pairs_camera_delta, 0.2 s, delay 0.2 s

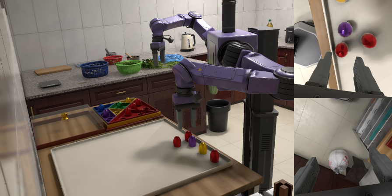R 74 -214 1624, 8 95 31, -42 31 -85, 94. L 153 101 1047, 8 95 31, -99 12 -12, 42. Base. Camera 502, -8 -95 -31

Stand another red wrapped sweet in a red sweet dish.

R: position x=+0 y=+0 z=+0 | L: position x=+5 y=+5 z=-3 rotation rx=+0.0 ry=+0.0 rz=-0.1 | base forward=+0 left=+0 turn_left=+0.0
